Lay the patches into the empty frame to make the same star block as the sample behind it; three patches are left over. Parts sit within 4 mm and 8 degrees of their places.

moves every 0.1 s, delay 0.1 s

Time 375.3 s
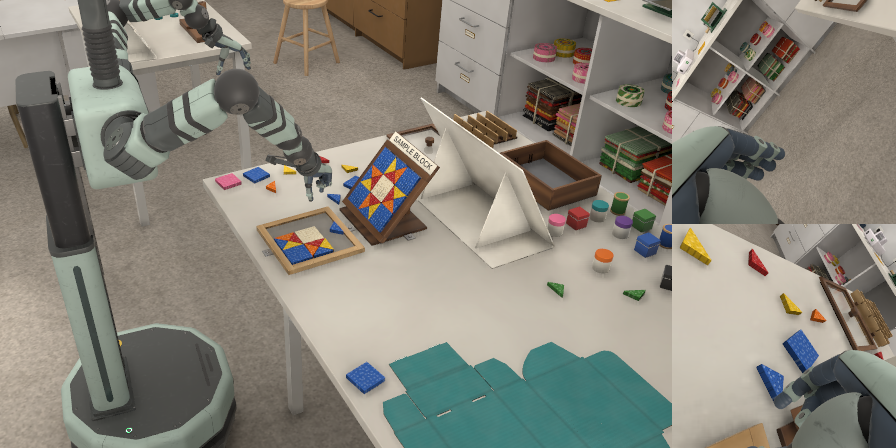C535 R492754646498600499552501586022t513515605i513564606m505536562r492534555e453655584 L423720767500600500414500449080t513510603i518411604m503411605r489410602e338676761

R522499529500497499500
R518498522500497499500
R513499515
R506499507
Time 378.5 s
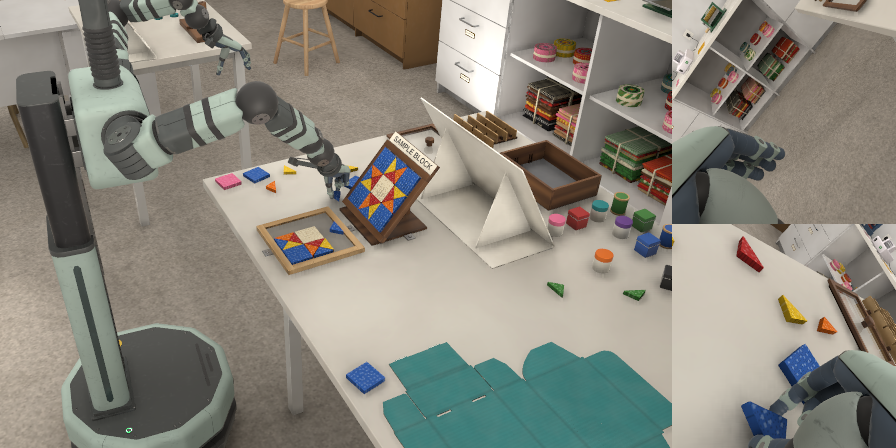C535 R502763659499600500551500586009t513523604i513554605m505537558r492535551e459668596 L423720767500600500414500449080t513510603i518411604m503411605r489410602e338676761

R488475483500526500500
R485487478500532500500
R483496477500534500500
R483499477500535500500t501506499i501494499m500500499r500500499
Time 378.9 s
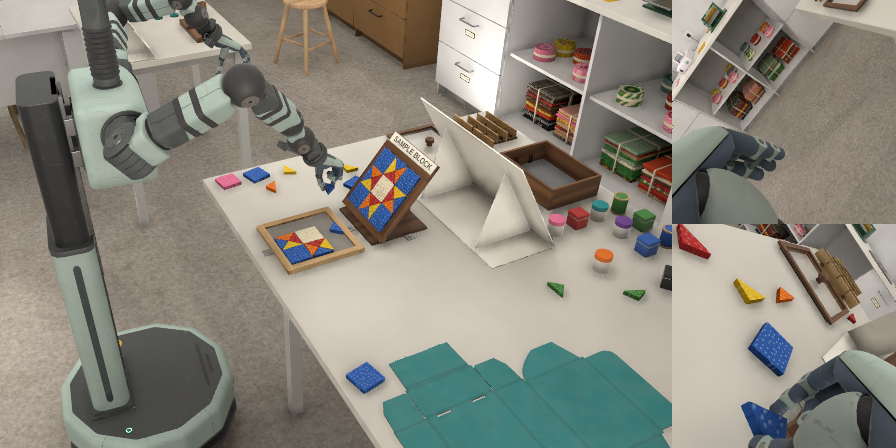C535 R496755651499600500584500554009t513523604i513554605m505537558r492535551e453655594 L423720767500600500414500449080t513510603i518411604m503411605r489410602e338676761

R484500478500535500500t501507499
R484500479500536500500i501493498m500500498r500500499
R484500479500536500500i500493498
R484500479500536500500t500506498r500500499
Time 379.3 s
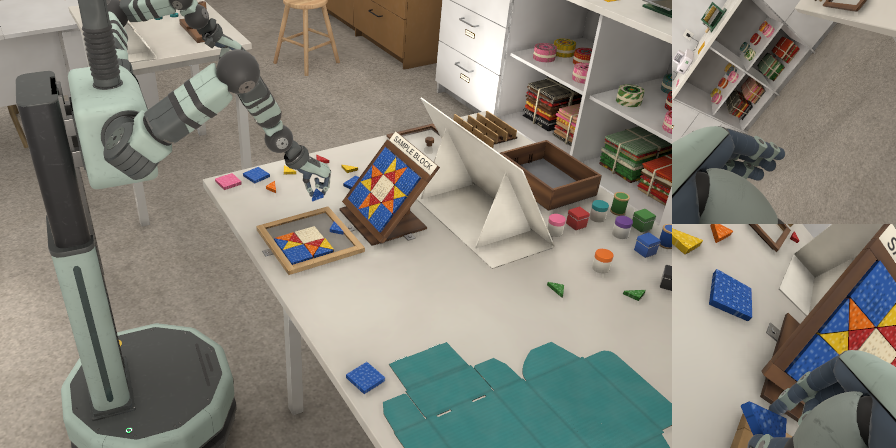C535 R490755643500600501599500511009t513524605i513554606m505537556r492535550e450652600 L423720767500600500414500449080t513510603i518411604m503411605r489410602e338676761

R484500477499536500500
R484501476499536501500e498505520
R483503476500535501500
R482507476500533500500
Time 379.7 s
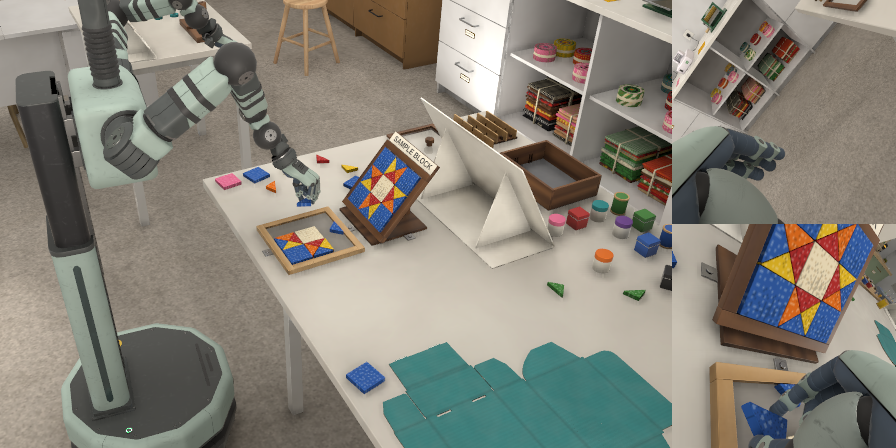C535 R483755634500600500592500460009t513523604i513554605m505537556r492535550e447652610 L423720767500600500414500449080t513510603i518411604m503411605r489410602e338676761

R486511481500526500500
R492516490500514500500
R498515496
R499508499
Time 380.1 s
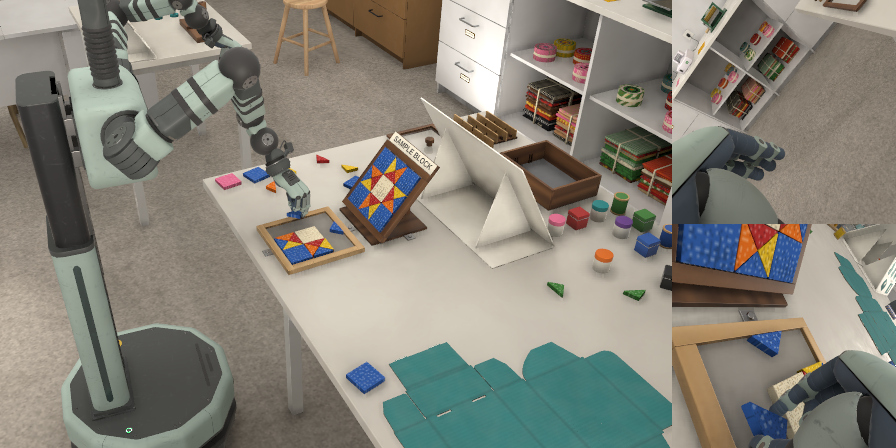C535 R478760627500600500575500434009t513523604i513554605m505537556r492535549e449656614 L423720767500600500414500449080t513510603i518411604m503411605r489410602e338676761

R500502500500500500500
R499500499
hold
R499500499
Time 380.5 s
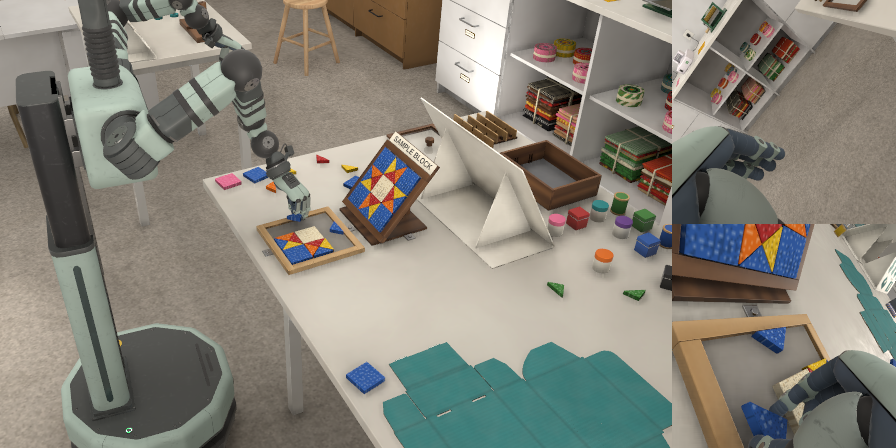C535 R479761628500600499575500434009t513523604i513554605m505537556r492535549e450658616 L423720767500600500414500449080t513510603i518411604m503411605r489410602e338676761

R500501499501501500500
R499504499
R499507499
R499506500t500503499i500497499
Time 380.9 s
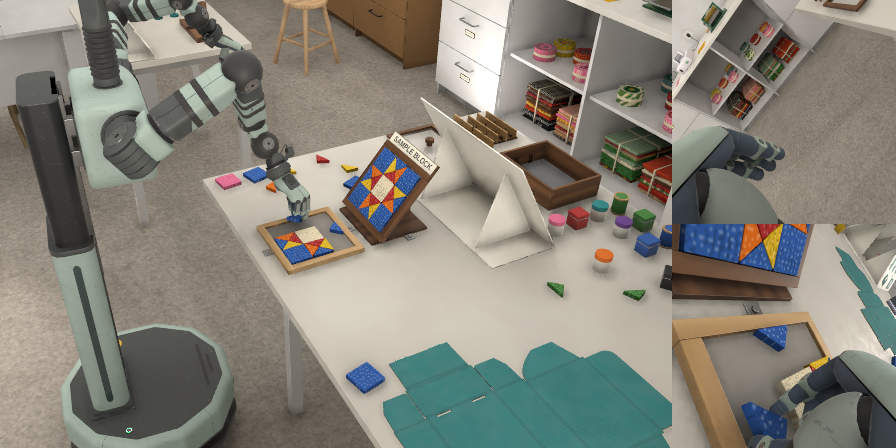C535 R478763628500600500575500434009t513523604i513554605m505537556r492535549e450658616 L423720767500600500414500449080t513510603i518411604m503411605r489410602e338676761

R499503500t500499500i500499500
Ri500501500
R499501499
Rt500499500i500501500
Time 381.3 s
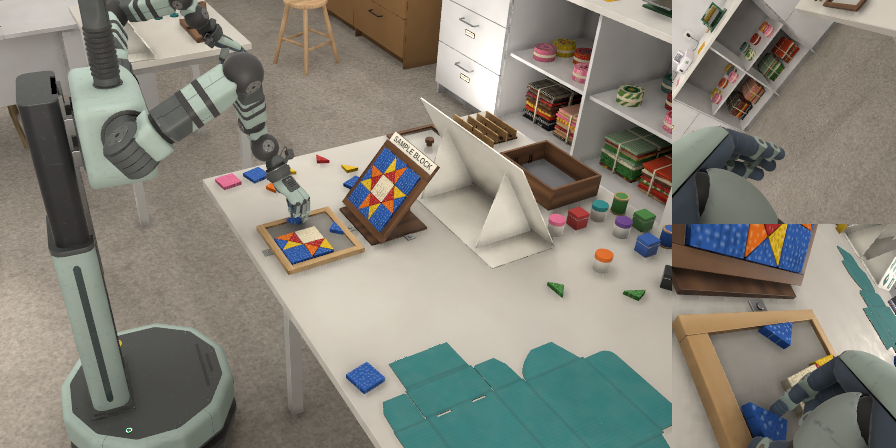C535 R478764628500600500575500434011t512522604i513555606m505537556r492535549e450660617 L423720767500600500414500449080t513510603i518411604m503411605r489410602e338676761

Rt500498500i500501500
Rt500494500i500505500
Rt500490500i500508499m500500502r500499503
Rt500490500r500499504
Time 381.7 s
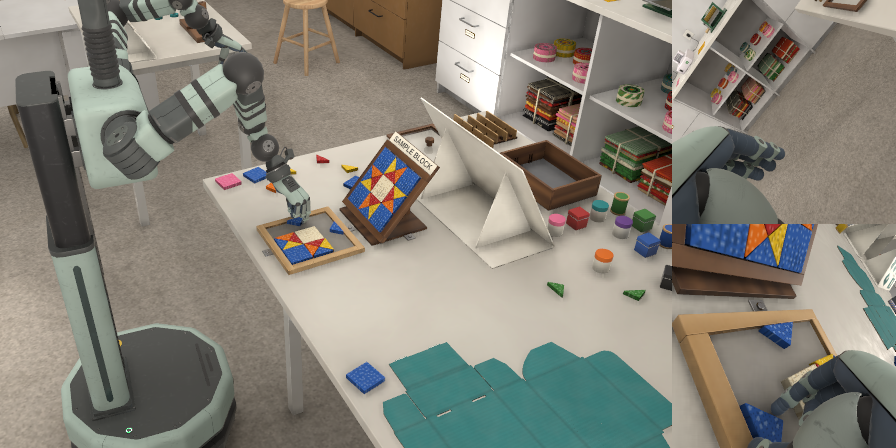C535 R479764628500600500575500434016t512519604i513560605m505537556r492534550e450660617 L423720767500600500414500449080t513510603i518411604m503411605r489410602e338676761

Rt500491500i500503500m500500505r500499504
R499494499t500494500m500500505r500500503
R499483499500499500500
R498476508500495500500t500502501
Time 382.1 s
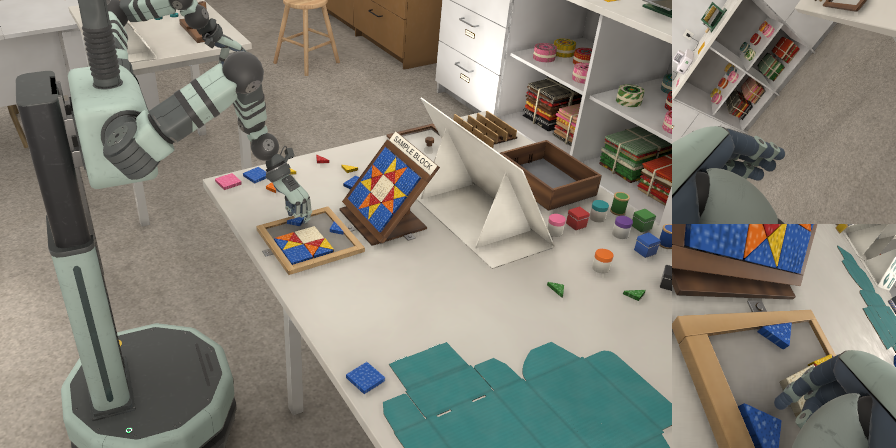C535 R478763628500600500575500434026t512511604i513563605m505536561r492534554e450659616 L423720767500600500414500449080t513510603i518411604m503411605r489410602e338676761

R494478524500489500500t500505501r500500501
R491485539500482500500t500504500i500501500
R490492548500477500500
R489497552500474500500
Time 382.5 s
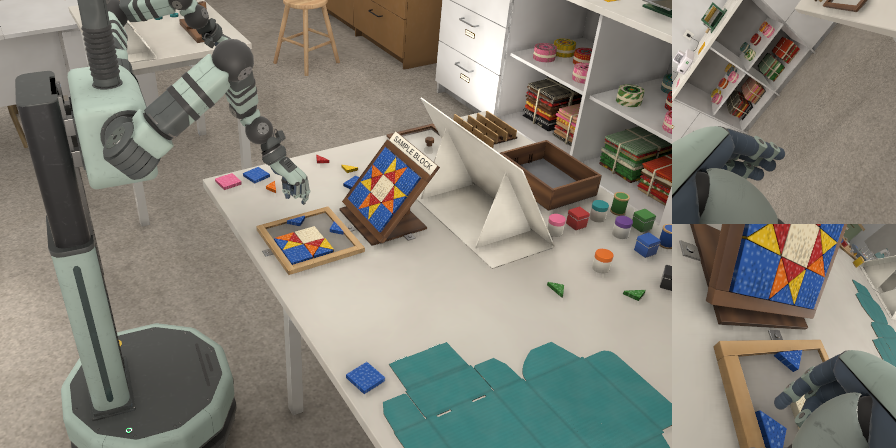C535 R476755643500600500589500454023t513515604i513564605m505536562r492534555e443653621 L423720767500600500414500449080t513510603i518411604m503411605r489410602e338676761

R489499552500473500500
R489498551501472500500e492504516
R488498551501471500500e494504513
R488499551500472500500
